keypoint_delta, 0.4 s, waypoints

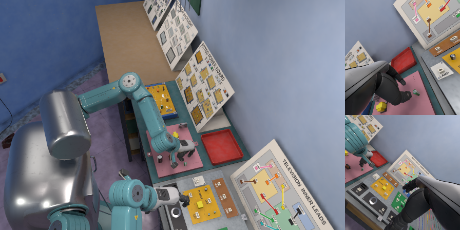R 5 796 296, 0 100 0, 96 0 28, 96, tips 15 -12 123, 21 106 124, 4 106 125. L 93 986 588, 4 100 3, -84 5 -54, 11, tips 15 -29 124, 15 -65 125, 7 -44 75. Base. Camera 1916, 3 76 65, 100 -3 0

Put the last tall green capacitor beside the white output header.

R500500500 L502542496496501496504501500t500500500i500499500m500500500 B500500500
